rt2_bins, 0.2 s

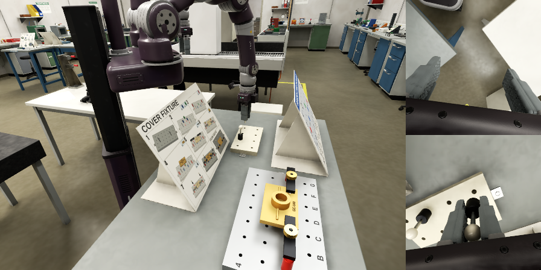R 435 -84 82, 0 0 -100, 81 58 0, 21. L 278 333 333, -1 0 -100, -1 100 0, 94. Base. Camera -58 -899 521, 28 82 -49, 94 -34 -4

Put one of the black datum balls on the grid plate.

0 120 117 162 128 128 128 252 128 128 128 128 128 128 0 128 128 128
